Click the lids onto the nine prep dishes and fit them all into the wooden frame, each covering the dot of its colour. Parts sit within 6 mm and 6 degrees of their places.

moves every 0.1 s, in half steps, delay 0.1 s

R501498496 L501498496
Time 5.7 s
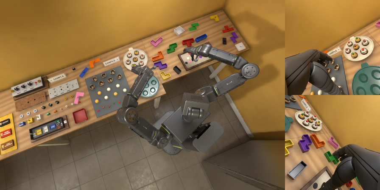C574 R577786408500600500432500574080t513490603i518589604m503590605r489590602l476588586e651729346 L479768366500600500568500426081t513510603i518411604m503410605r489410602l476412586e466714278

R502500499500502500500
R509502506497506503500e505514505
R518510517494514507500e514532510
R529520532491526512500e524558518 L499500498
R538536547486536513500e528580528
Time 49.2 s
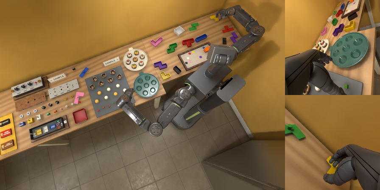C574 R665816529501600500465501594027t513520605i517560605m503560605r493527556l484528553e696761438 L461805332500600500468500405081t513510603i518411604m503410605r489410602l476412586e506771263

R526558601502568500500
R519560573502552500500
R513548547502536499500
R509526523502520499500
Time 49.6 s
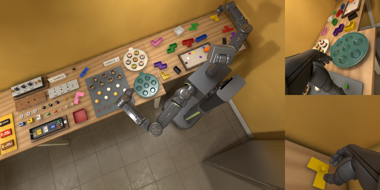C574 R670825548499600499504501600027t513520605i517560605m503560605r493527556l484528553e683772451 L461805332500600500468500405081t513510603i518411604m503410605r489410602l476412586e506771263

hold
R502502500
hold
hold
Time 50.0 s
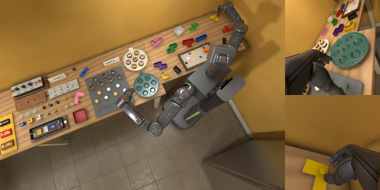C574 R671828551499600500513500599027t513520605i517560605m503560605r493527556l484528553e680774454 L461805332500600500468500405081t513510603i518411604m503410605r489410602l476412586e506771263

R498516500500500498500
R494532500
R494540500
R496536499
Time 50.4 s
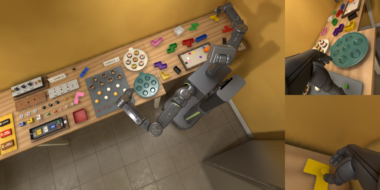C574 R670830551500600500513500599027t513520605i517560605m503560605r493527556l484528553e679775454 L461805332500600500468500405081t513510603i518411604m503410605r489410602l476412586e506771263

R500526498
R502520499
R500512498
R500506498
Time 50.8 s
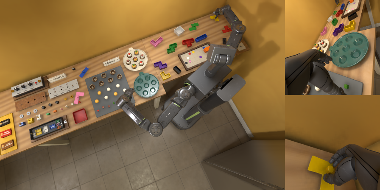C574 R670836551500600500513500599027t513520605i517560605m503560605r493527556l484528553e678777455 L461805332500600500468500405081t513510603i518411604m503410605r489410602l476412586e506771263

hold
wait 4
R500496498
hold
hold
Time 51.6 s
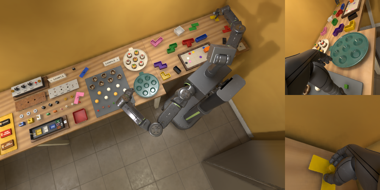C574 R670837551500600500513500599027t513520605i517560605m503560605r493527556l484528553e678778455 L461805332500600500468500405081t513510603i518411604m503410605r489410602l476412586e506771263

hold
Rt500507500i500494500m500493500
Rt500510500i500492501m500491501
Ri500492501m500490500
Ri500493500
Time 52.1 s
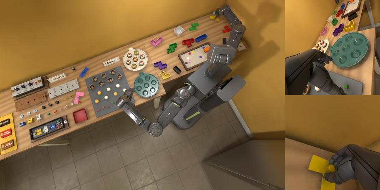C574 R670837551500600500513500599018t513525605i517556605m503555605r493527556l484528553e678778455 L461805332500600500468500405081t513510603i518411604m503410605r489410602l476412586e506771263

hold
hold
Rt499504499i500496499m500497499
Rt499505498i500494498
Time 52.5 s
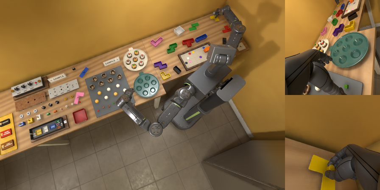C574 R670837551500600500513500599009t513528605i518551606m503550605r493527556l484528553e678778455 L461805332500600500468500405081t513510603i518411604m503410605r489410602l476412586e506771263

Rt499506497i500493498m500496499
Rt500507497i500493498
Rt501509497i500493498
hold
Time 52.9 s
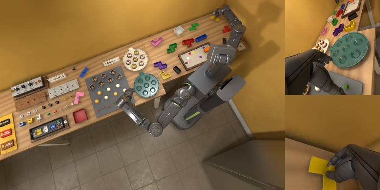C574 R670837551500600500513500599007t512528604i518548605m503548605r493527556l484528553e678778455 L461805332500600500468500405081t513510603i518411604m503410605r489410602l476412586e506771263

hold
R501480496
R499460496500498500500
R489428485500492500500
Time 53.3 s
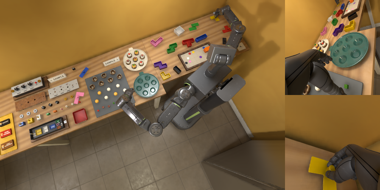C574 R670836551500600500513500599007t512528604i519548605m503548605r493527556l484528553e678777455 L461805332500600500468500405081t513510603i518411604m503410605r489410602l476412586e506771263

R478412472500484500500
R461420449500472500500
R444444428500460500500
R426474407500448500500
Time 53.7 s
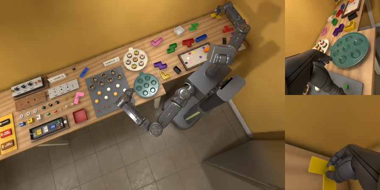C574 R666823547501600501505499600007t512528604i519548605m503548606r493527556l484528553e684772451 L461805332500600500468500405081t513510603i518411604m503410605r489410602l476412586e506771263

R415490394500440500500e552456449
R411498385500434502500e546464449
R409500385500432502500
R408500382498432501500
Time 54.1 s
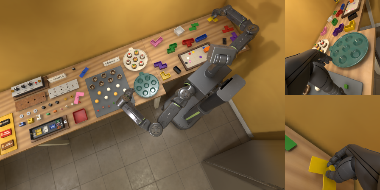C574 R653820531501600502473499596007t512528604i519548605m503548606r493527556l484528553e693764442 L461805332500600500468500405081t513510603i518411604m503410605r489410602l476412586e506771263

R407500384498432501500
R407500384498432501500
R407500384500432502500
R407500384500432502500
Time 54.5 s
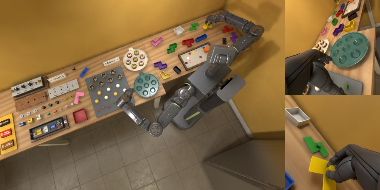C574 R637820511501600502438499578007t512528604i519548605m503548606r493527556l484528553e697760436 L461805332500600500468500405081t513510603i518411604m503410605r489410602l476412586e506771263

R407500384500432502500
R407500386498432501500
R407500386498432501500
R407500386498432501500
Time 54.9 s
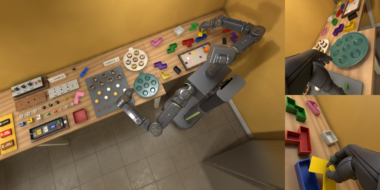C574 R621820492500600503412499548007t512528604i519548605m503548606r493527556l484528553e698759435 L461805332500600500468500405081t513510603i518411604m503410605r489410602l476412586e506771263

R409498387500432502500
R407498384500432502500
R407500384500430502500
R407500384498432501500
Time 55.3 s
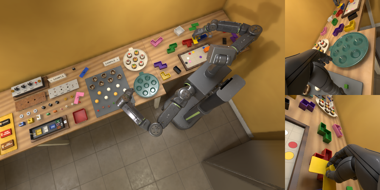C574 R605820473499600502400499510007t512528604i519548605m503548606r493527556l484528553e694762440 L461805332500600500468500405081t513510603i518411604m503410605r489410602l476412586e506771263

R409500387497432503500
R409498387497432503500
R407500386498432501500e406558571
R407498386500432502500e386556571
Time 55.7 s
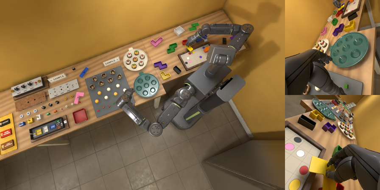C574 R589820453497600501405498470007t512528604i519547605m503548606r493527556l484528553e685771450 L461805332500600500468500405081t513510603i518411604m503410605r489410602l476412586e506771263

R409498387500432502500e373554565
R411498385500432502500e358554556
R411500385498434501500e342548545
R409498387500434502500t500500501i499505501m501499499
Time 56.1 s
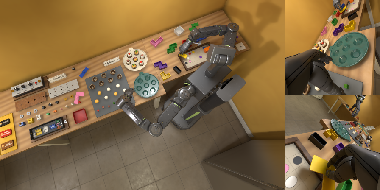C574 R573820434497600500425497434005t512529604i518545604m503550606r493527556l484528553e663781462 L461805332500600500468500405081t513510603i518411604m503410605r489410602l476412586e506771263

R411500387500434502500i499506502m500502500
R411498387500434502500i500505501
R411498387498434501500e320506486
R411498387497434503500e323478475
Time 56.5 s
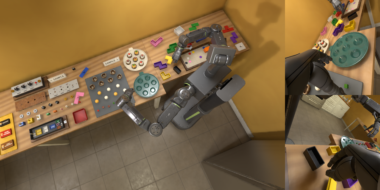C574 R557821415497600498456497410006t512530605i517549605m503548605r493527556l484528553e633788466 L461805332500600500468500405081t513510603i518411604m503410605r489410602l476412586e506771263

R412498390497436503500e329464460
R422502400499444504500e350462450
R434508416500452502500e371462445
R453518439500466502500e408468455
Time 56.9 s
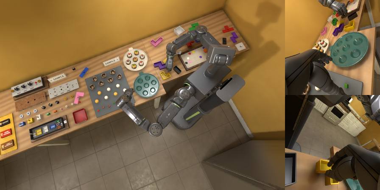C574 R541821396498600496493496400007t512529605i518549605m503549605r493527556l484528553e603783460 L461805332500600500468500405081t513510603i518411604m503410605r489410602l476412586e506771263

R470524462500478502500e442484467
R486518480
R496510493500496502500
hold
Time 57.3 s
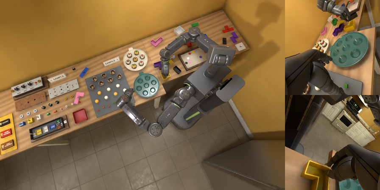C574 R534824387499600496510496401007t512529605i518549605m503549605r493527556l484528553e591780454 L461805332500600500468500405081t513510603i518411604m503410605r489410602l476412586e506771263

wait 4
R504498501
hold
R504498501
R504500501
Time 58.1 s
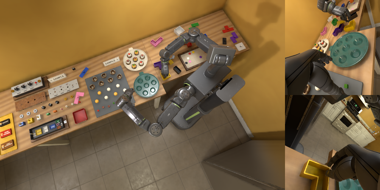C574 R534824387498600496510496401007t512529605i518549605m503549605r493527556l484528553e591780454 L461805332500600500468500405081t513510603i518411604m503410605r489410602l476412586e506771263

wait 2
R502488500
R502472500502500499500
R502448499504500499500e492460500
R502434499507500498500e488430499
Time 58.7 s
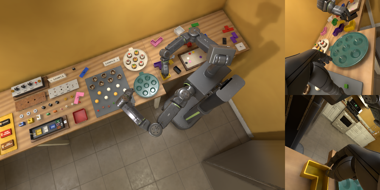C574 R534823387498600496510496401007t512529605i518549605m503549605r493527556l484528553e591779454 L461805332500600500468500405081t513510603i518411604m503410605r489410602l476412586e506771263

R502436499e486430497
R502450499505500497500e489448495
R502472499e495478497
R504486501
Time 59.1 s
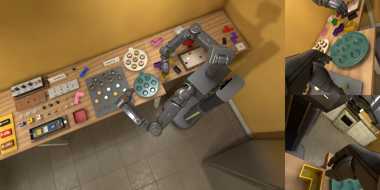C574 R534813387500600499510499401007t512529605i518549605m503549605r493527556l484528553e589769454 L461805331500600500468500405081t513510603i518411604m503410605r489410602l476412586e506771263

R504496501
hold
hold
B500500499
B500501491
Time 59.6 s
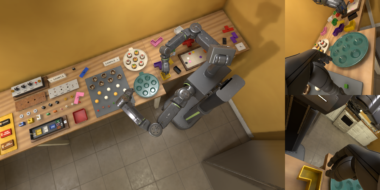C574 R534811387500600500510500401007t512529605i518549605m503549605r493527556l484528553e589768453 L461805332500600500468500405081t513510603i518411604m503410605r489410602l476412586e506771263

B499501475
B498502457
B498503443
B498504434
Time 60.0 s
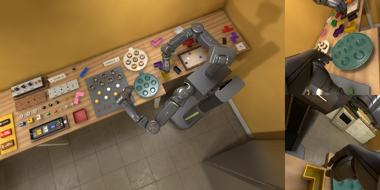C574 R537811391500600500504500400007t512529605i518549605m503549605r493527556l484528553e596768454 L460805340500600500462500407081t513510603i518411604m503410605r489410602l476412586e501771269

B497504430
B497503432
B498503440
B498502453
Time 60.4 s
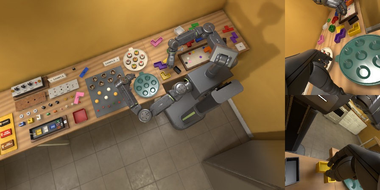C574 R547811402500600500485500401007t512529605i518549605m503549605r493527556l484528553e616768452 L462805367500600500445500416081t513510603i518411604m503410605r489410602l476412586e489771289

B499501469
hold
hold
hold
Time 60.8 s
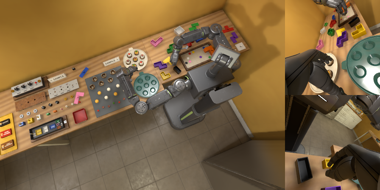C574 R553811407500600500475500403007t512529605i518549605m503549605r493527556l484528553e627768450 L465805380500600500437500422081t513510603i518411604m503410605r489410602l476412586e484771300

hold
hold
hold
R513500505500506500500
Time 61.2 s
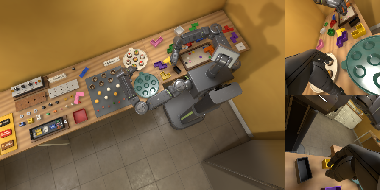C574 R553811407500600500476500403007t512529605i518549605m503549605r493527556l484528553e627768450 L464805380500600500438500422081t513510603i518411604m503410605r489410602l476412586e484771300

R526500511500514500500
R550500523500530500500
R573500537500544500500
R600502552500558500500e647484514
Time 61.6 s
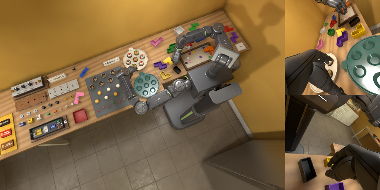C574 R558811409500600500465500406007t512529605i518549605m503549605r493527556l484528553e632767452 L464805380500600500438500422081t513510603i518411604m503410605r489410602l476412586e484771300

R619504560500568500500e673482502 Le500500500
R628504565500574500500e690482483
R632502566500576500500e687490462
R632502566500576500500e686494441
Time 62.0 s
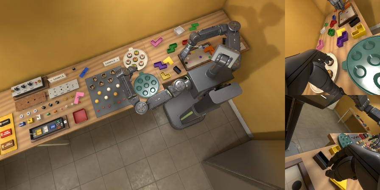C574 R577812420499600500431500428007t512529605i518549605m503549605r493527556l484528553e660765452 L465805380500600500438500422081t513510603i518411604m503410605r489410602l476412586e484771300

R632504568500576498500e672498423
R632504568499576498500e661502406
R632504568500576498500
R633502568500576498500
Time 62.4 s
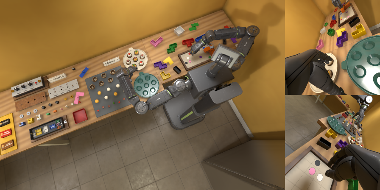C574 R600813431499600500406499466007t512529605i518549605m503549605r493527556l484528553e692764440 L465805380500600500438500422081t513510603i518411604m503410605r489410602l476412586e484771300

R633504568500576498500
R633504570500576498500
R633504570500576498500
R633504570500576498500
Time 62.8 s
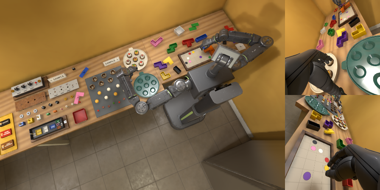C574 R622813443499600500401499511007t512529605i518549605m503549605r493527556l484528553e713767418 L465805380500600500438500422081t513510603i518411604m503410605r489410602l476412586e484771300

R635504571500578498500
R635504571500578498500e533512401
R635504569500578498500e523510417
R633504568499576498500e517510432
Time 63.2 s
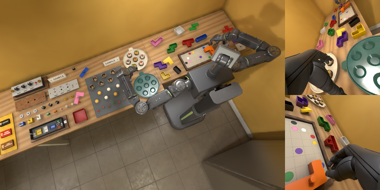C574 R645814455499600500416499554007t512529605i518549605m503549605r493527556l484528553e722769398 L465805380500600500438500422081t513510603i518411604m503410605r489410602l476412586e484771300

R633506570499576498500e511508449
R633504570501576496500e504506466
R635504571501578496500e504502476
R635504571501578496500e500502492
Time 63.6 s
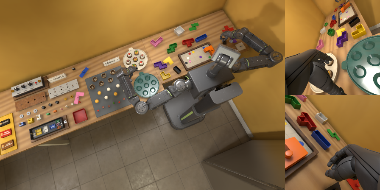C574 R667815467499600500448500585007t512529605i518549605m503549605r493527556l484528553e725771388 L465805380500600500438500422081t513510603i518411604m503410605r489410602l476412586e484771300

R635506571500578498500
R633510570500578498500
R629520569500576498500
R618540562501570496500
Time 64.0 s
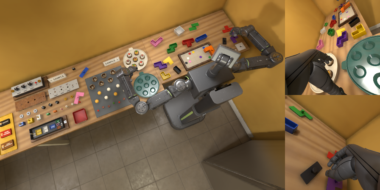C574 R690816478499600500491500600007t512529605i518549605m503549605r493527556l484528553e725771387 L465805380500600500438500422081t513510603i518411604m503410605r489410602l476412586e484771300

R602558554501562496500
R575560539501546496500
R549548527500532498500
R527528515
